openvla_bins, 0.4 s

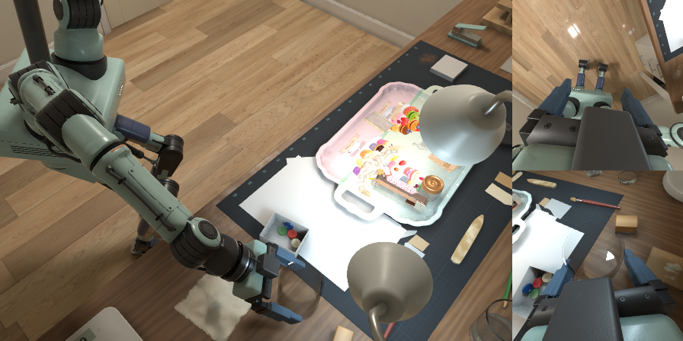R 71 225 784, 76 48 44, -13 77 -62, 94. L -128 -443 911, 0 63 78, 2 78 -63, 94. Camera 798, 0 -63 -78

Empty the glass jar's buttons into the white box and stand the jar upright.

94 102 102 128 128 128 255 128 128 128 128 128 128 255
